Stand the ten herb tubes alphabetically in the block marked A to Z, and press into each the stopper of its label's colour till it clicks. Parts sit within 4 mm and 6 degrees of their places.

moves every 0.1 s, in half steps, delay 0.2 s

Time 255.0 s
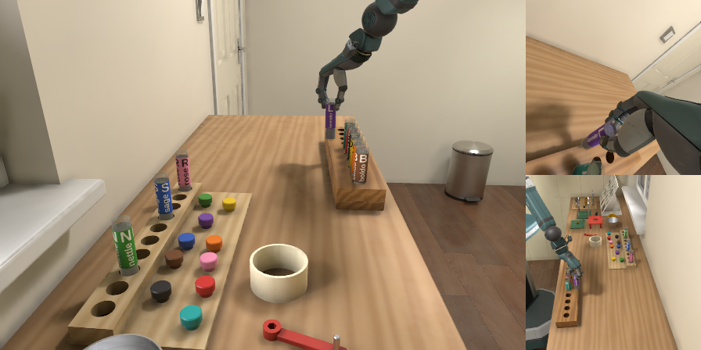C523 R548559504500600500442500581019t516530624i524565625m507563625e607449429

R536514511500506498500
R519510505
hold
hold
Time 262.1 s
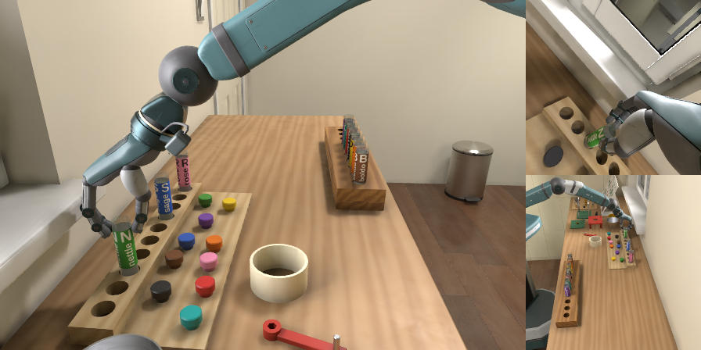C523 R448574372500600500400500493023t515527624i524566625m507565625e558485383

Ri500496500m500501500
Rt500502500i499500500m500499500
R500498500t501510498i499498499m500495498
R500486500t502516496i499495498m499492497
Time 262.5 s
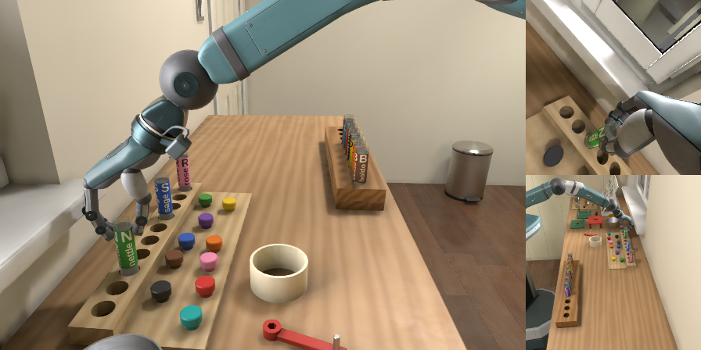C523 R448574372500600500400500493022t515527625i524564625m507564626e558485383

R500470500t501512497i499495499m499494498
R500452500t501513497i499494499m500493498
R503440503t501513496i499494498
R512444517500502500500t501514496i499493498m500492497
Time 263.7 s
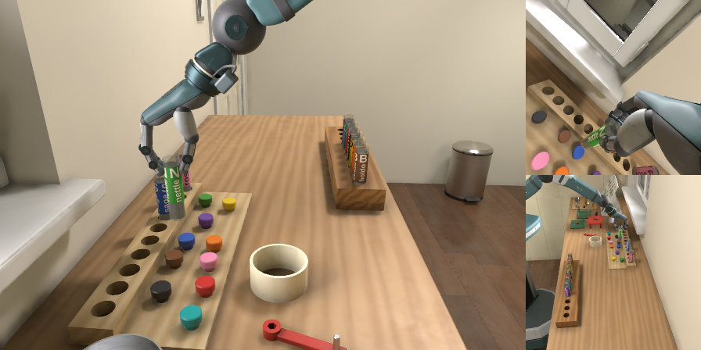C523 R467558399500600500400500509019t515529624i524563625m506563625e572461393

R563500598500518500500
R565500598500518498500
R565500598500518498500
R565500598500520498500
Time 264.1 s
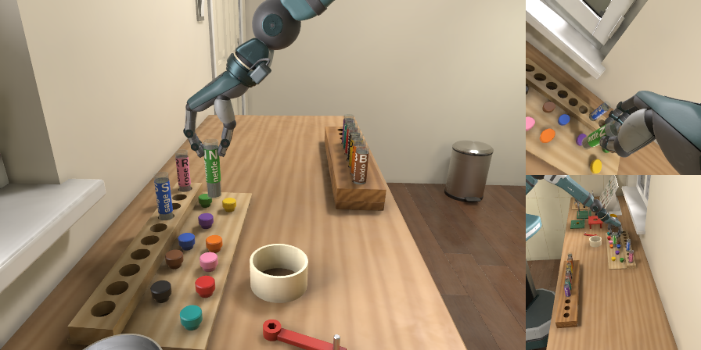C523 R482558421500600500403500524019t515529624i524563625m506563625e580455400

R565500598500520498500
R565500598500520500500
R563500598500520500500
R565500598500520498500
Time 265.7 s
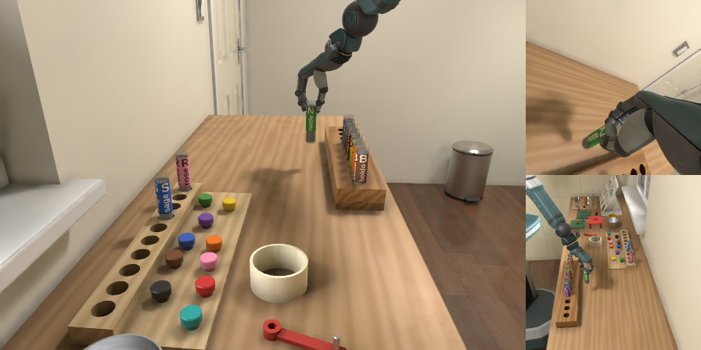C523 R535558501500600499435500576019t515529624i524563625m506563625e601451428

R581502580502520500500
R582504561500518500500
R574508541500514498500
R556512524500510498500
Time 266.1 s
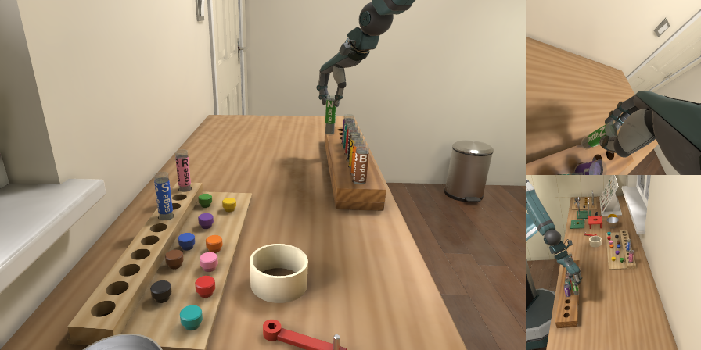C523 R549558515500600500446500584019t515529624i524563625m506563625e606452434

R534512512500506500500
R517510506
Rt500519494
hold
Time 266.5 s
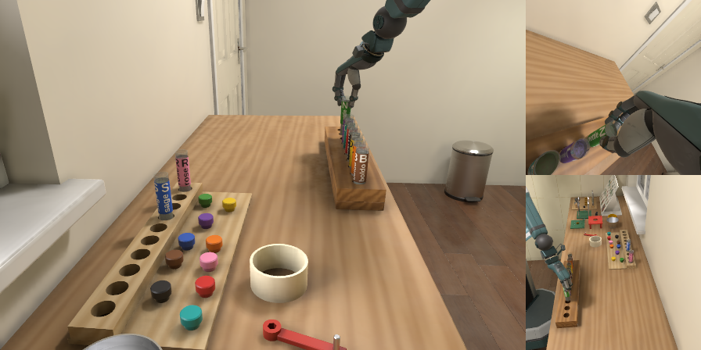C523 R557561518500600500450500587019t515529624i524563625m506563625e609453436

hold
R500506500
R500516500
R500526500500500500500
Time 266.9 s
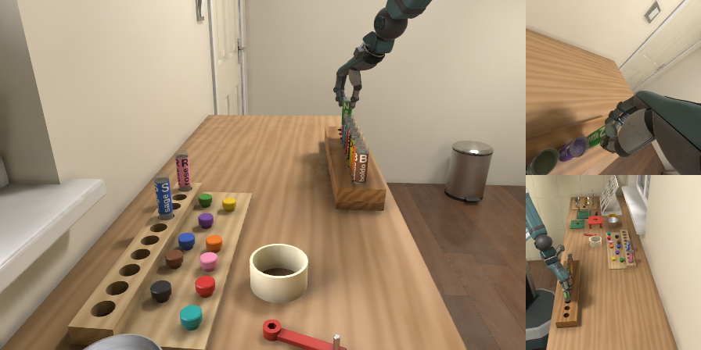C523 R557561518500600500450500587019t514529624i524563625m506563625e609453436

R500532500
R500534498
R500532498
R500522498
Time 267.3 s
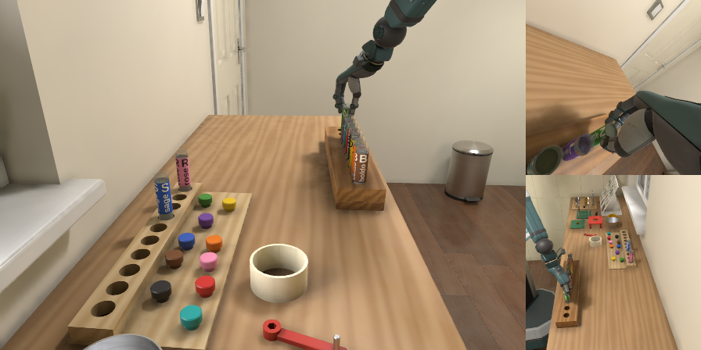C523 R557568518500600500450500587019t514529624i524563625m506563625e607456439

R500510498
hold
hold
hold
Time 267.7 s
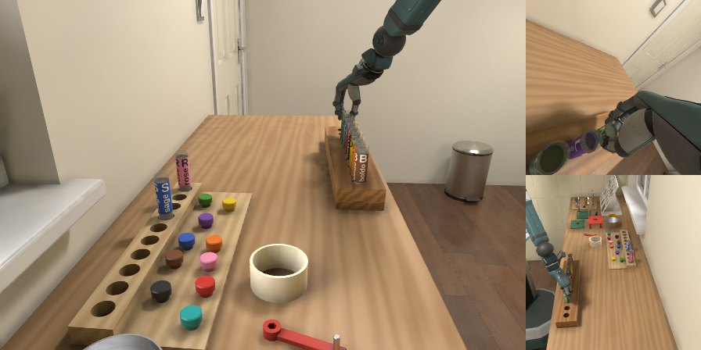C523 R557571518500600500450500587019t514529624i524563625m506563625e606457440

R502500500t501509498i499496499m500495498
R502502500t501500500i500499500m500499500
R500500500t500498500i500502500m500502500
R500498500t500496500i500504500m500504500
R500488500t500492500i500509500m500510500
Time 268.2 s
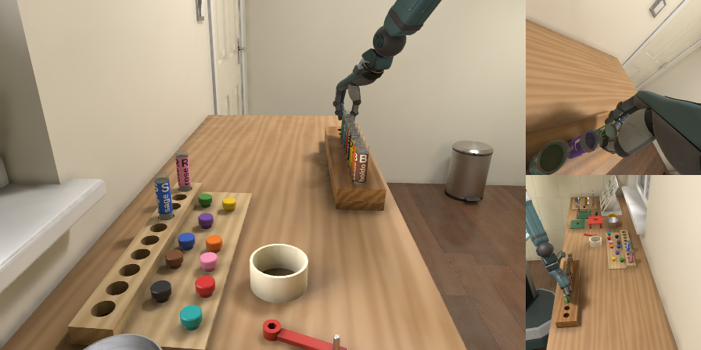C523 R557571518500600500450500587023t514527624i524565625m506565626e606457440

R500474500i500508500
R500456500t501496500m500505500
R495448497
R474458481500494500500
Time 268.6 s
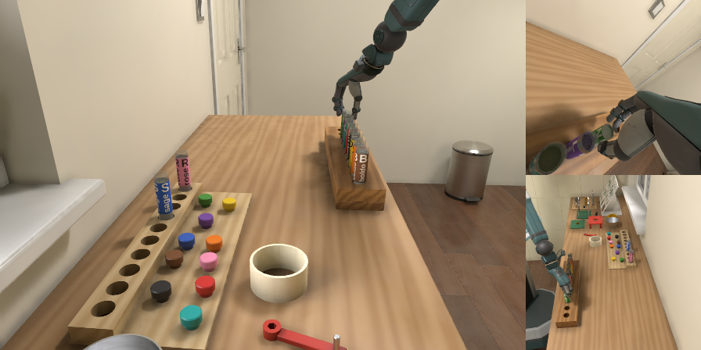C523 R557564518500600500450500587038t515520624i524573625m506574626e608454438

R447474462500488500500
R425486447500482500500
R412494439500480500500
R408498436500480500500
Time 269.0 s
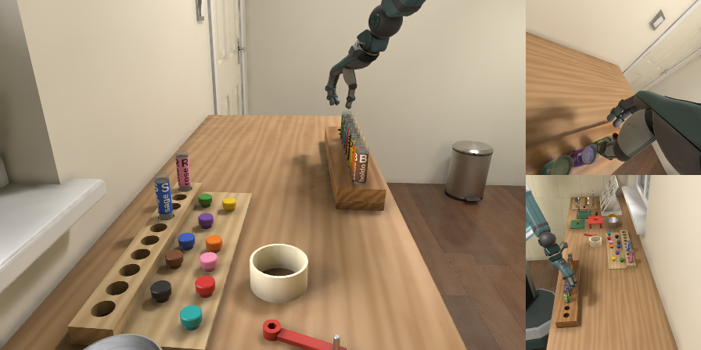C523 R545559509500600500442500581038t515520624i524573625m506574626e606451433

R407500434500480500500
R407500432500480500500
R407502432500480500500
R405502434500480500500
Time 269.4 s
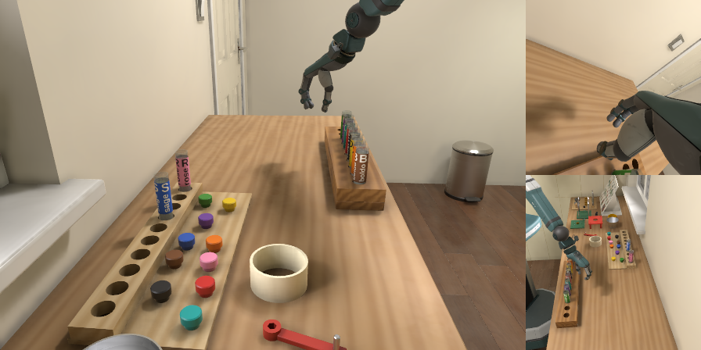C523 R529559498500600500431500573038t515520624i524573625m506574626e599452428

R405502434500480500500
R407502432500482502500
R407502432500482502500
R407502432500482500500
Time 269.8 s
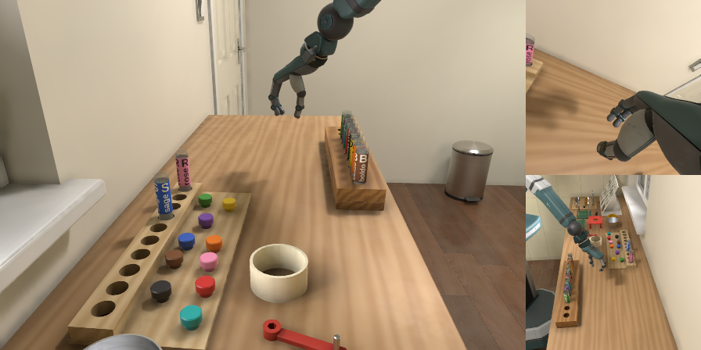C523 R509559484500600500422500562038t515520624i524573625m506574626e591455424

R407502432500482500500
R407502432500482502500
R407504432500482502500
R407504434500484502500
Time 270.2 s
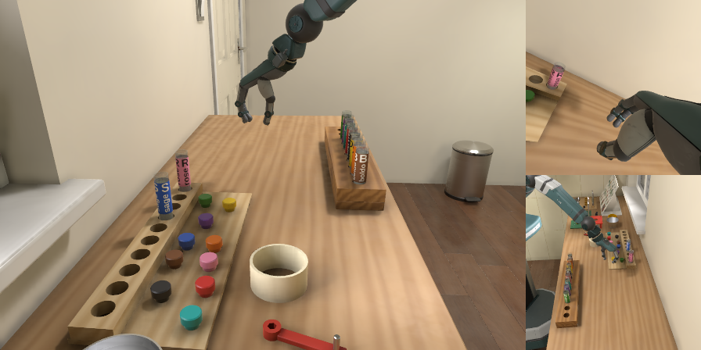C523 R490560470501600500414501551038t515520624i524573625m506574626e581461421

R409504435500484502500
R409504433500484502500
R413506436500486500500
R424508442500488500500
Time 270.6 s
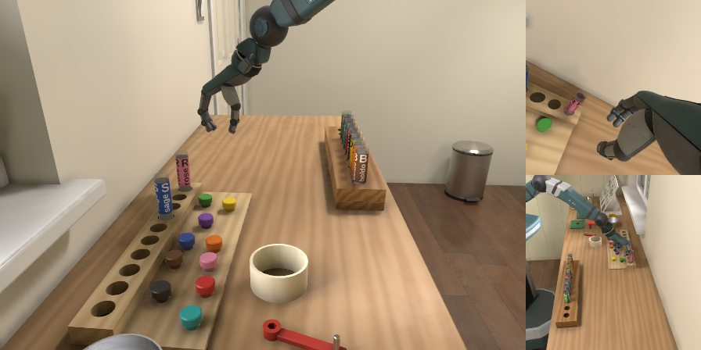C523 R471561456500600500408500540038t515520624i524573625m506574626e572470416

R436508451500490502500
R455508466501492502500
R472510479
R488508491
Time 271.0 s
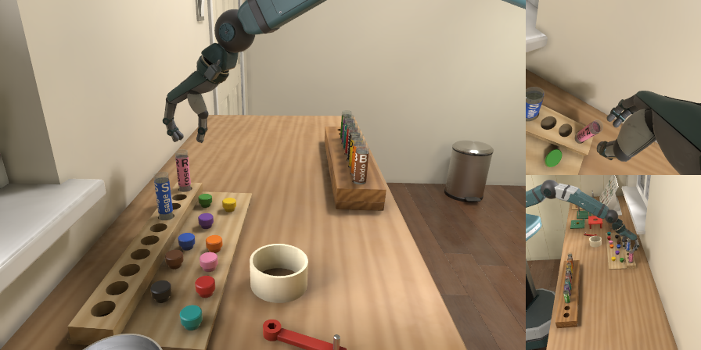C523 R457562446501600500405501533038t515520624i524573625m506574626e564480413

R495502495
hold
R500500500500500500500
hold
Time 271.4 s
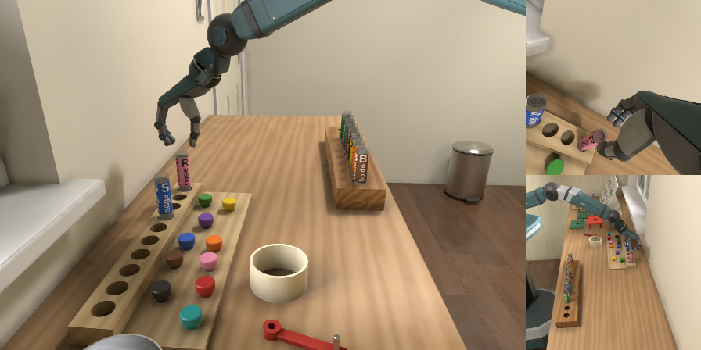C523 R456563445500600500405500532038t515520624i524573625m506574626e563481413

R500502500
R500514500
R500528502t500505500i500496500m501494499
R500540502
R500540500t500505500i500496500m500495500
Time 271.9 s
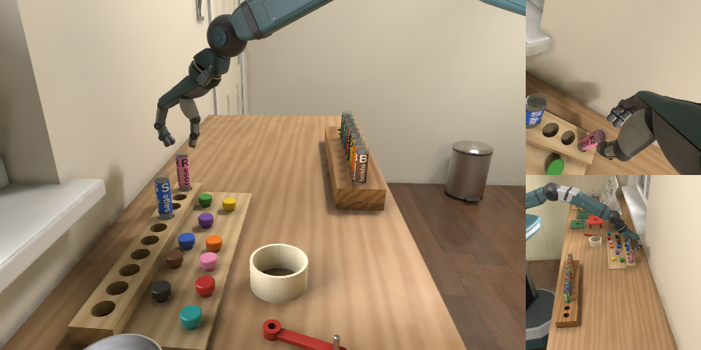C523 R456566445500600500405500532036t515521624i524572625m506572625e562483413

R500532500t500504500i500496500m500496500
R500520500t500504500i500496500m500496500
R500510500t500504500i500496500m500495500
Rt500504500i500496500m500495500
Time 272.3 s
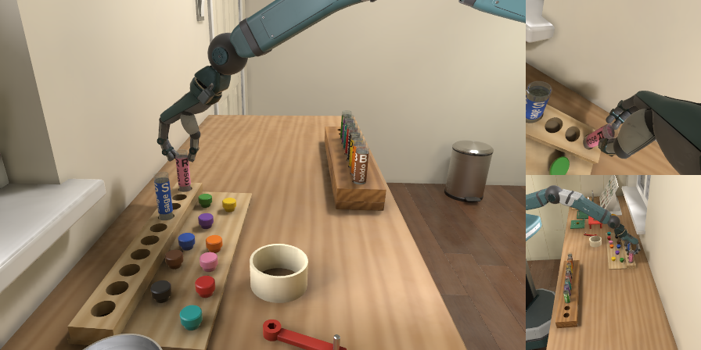C523 R455573445500600500405500532025t515526624i524568625m507566625e561486414

Rt500499500i500496500m500501500
Ri499496500
R500498500t500509498i499498499m500496498
R500486500t501517496i499496499m499492498
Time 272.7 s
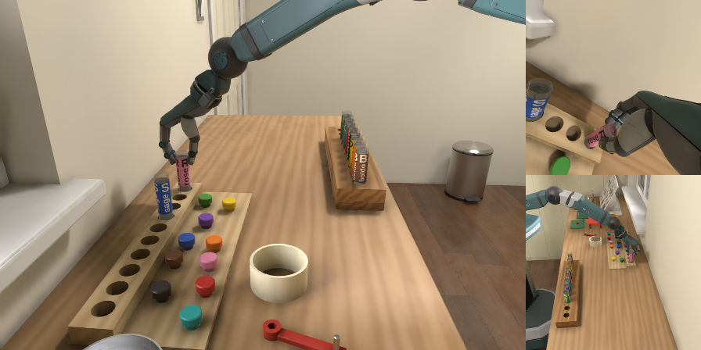C523 R455574445500600500405500532022t515526625i524564625m507564625e561487414

R500472500t501514497i499497499m499494499
R500452500t501513497i499495499m499493498
R505442503t501513496i499493498m500492497
R527448517500504500500
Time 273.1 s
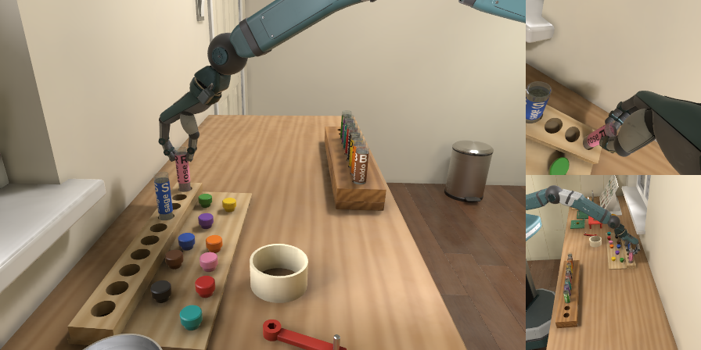C523 R455568445500600500405500532020t515529624i524564626m506564626e562484413

R552464533500508500500
R572478552500512500500i499494498
R579488565500514500500t501514496
R581492573500516498500t501513496
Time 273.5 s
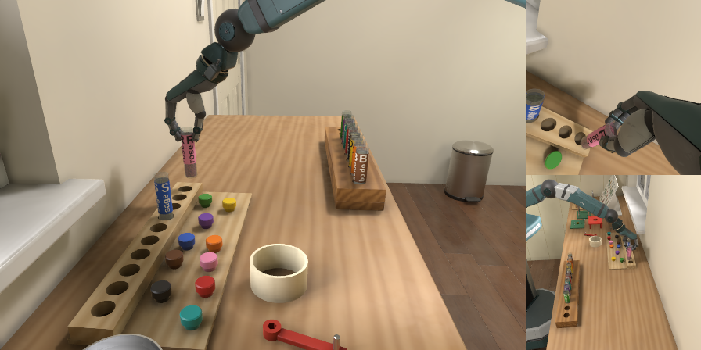C523 R465560452500600500407500537019t515529624i524564625m506564626e569473415

R580494575500516498500
R578496577500516498500t501515496i499493498m500491497
R578498579500518498500t501513496i499494498m500492497
R577498581500518500500t501514496
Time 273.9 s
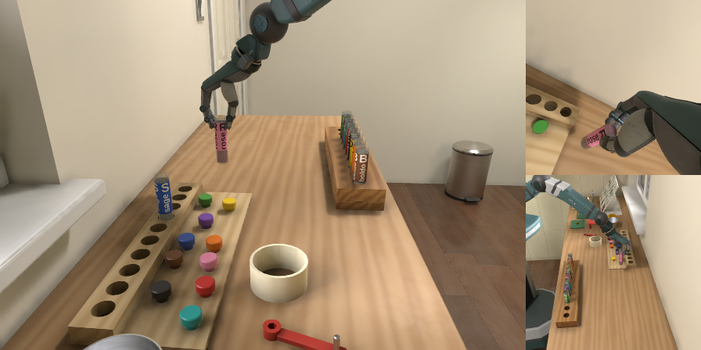C523 R479559465500600500411500546019t515529624i524564625m506563625e577464420

R577498581500518500500
R579498581500518498500
R579500581500518498500
R580500579500518498500
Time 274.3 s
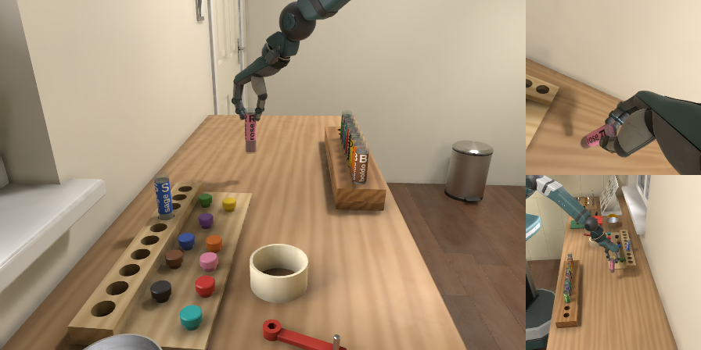C523 R495558482499600500418500558019t515529624i524564625m507563626e585461425

R580498577500518500500t501516495i499493498m499491496
R582500576500518500500t501517495m499490496
R584502576500518500500t501518495i499492498
R585502574500518500500t501519494
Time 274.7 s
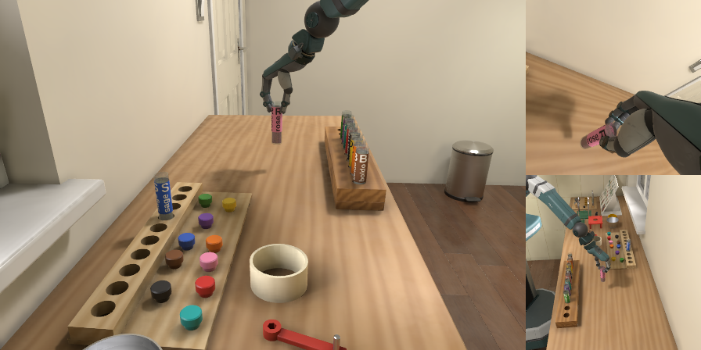C523 R514558500500600500428500569019t515529624i524564625m506563625e592459431

R588500571500518500500
R589500567500518500500
R591502565500518500500
R592504562500518500500
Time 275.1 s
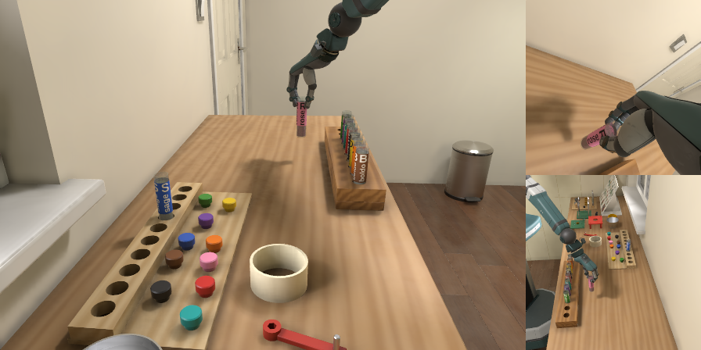C523 R532558515500600500438500579019t515529624i524564625m506563625e598458436

R593504558500518500500
R584504545500516500500
R572506534500514500500
R553508521500510500500
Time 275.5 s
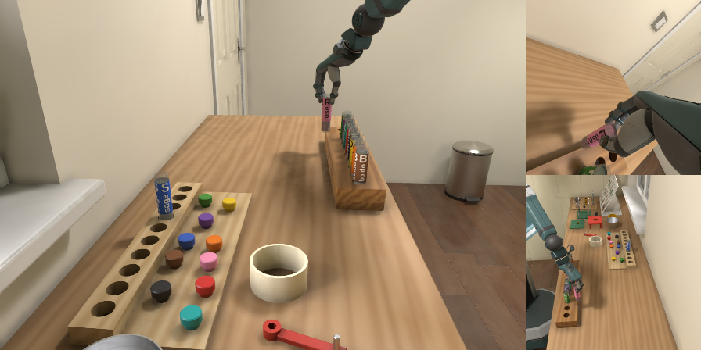C523 R548559525500600500448500585019t515529624i524564625m506563625e605458440

R534508512
R519506507500502498500
R508502502
hold
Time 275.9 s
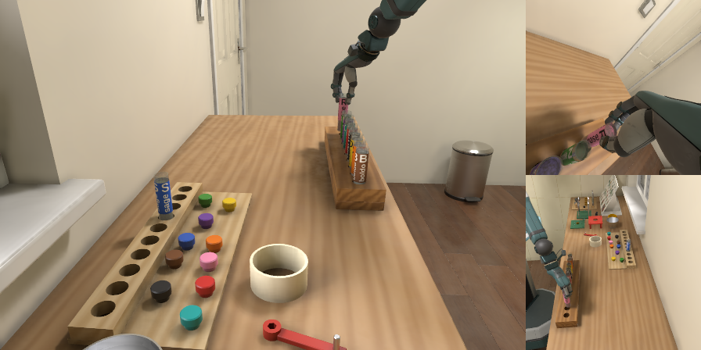C523 R558561529500600500453500588019t515529624i524564625m506563625e608457442

Rm499489495
hold
R501506502
R503516505
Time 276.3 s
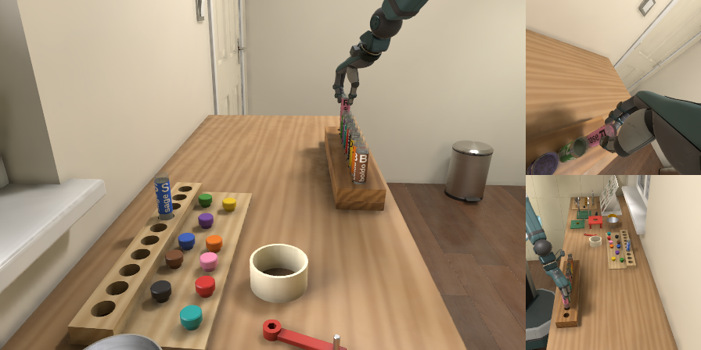C523 R558561529500600500453500588019t515529624i524564625m506563625e608457442

R501526502
R500530500
R499534496
R499532496
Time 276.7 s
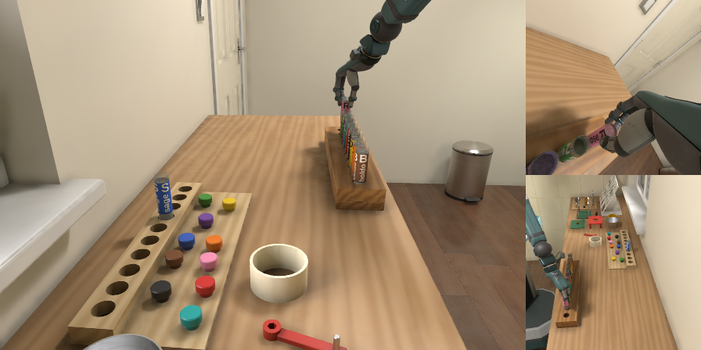C523 R558566530500600500453500589019t515529624i524563625m505563625e607460444

R500522498
R500510498
hold
R500500500
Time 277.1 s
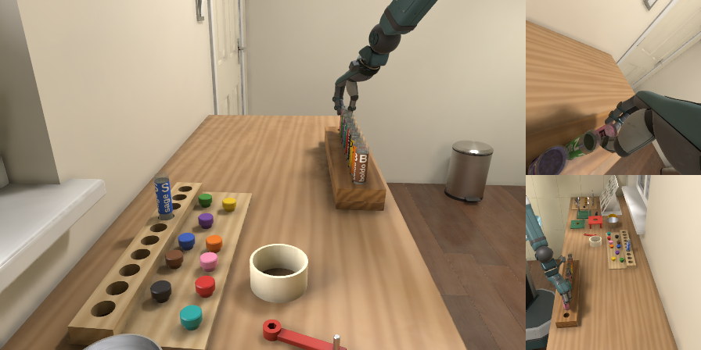C523 R558571529500600500453500588019t515529624i524563625m505563625e606462445

hold
R500500500
Rt500514496i499494498m500492497
Rt500505499i500498499m500497499
